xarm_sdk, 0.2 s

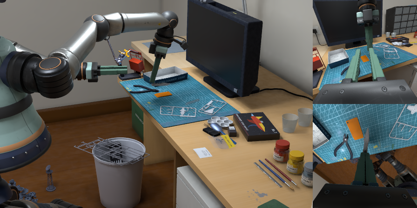R 549 -313 82, -11 22 -97, -90 -43 1, 0. L 517 -212 112, 47 -88 0, -88 -47 0, 22. Camera -1091 -1053 780, 84 37 -41, 41 -91 0
right.set_servo_cartesian([549.2, -313.1, 82.0, 179.6, 14.3, -64.9])
right.set_gripper_position(0)
left.set_servo_cartesian([517.2, -211.7, 112.4, -68.0, -89.8, -173.9])
left.set_gripper_position(233)

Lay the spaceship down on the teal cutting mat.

right.set_servo_cartesian([550.3, -337.1, 51.1, 179.6, 13.8, -66.9])
left.set_servo_cartesian([514.5, -208.5, 114.4, 79.7, -89.7, 38.4])
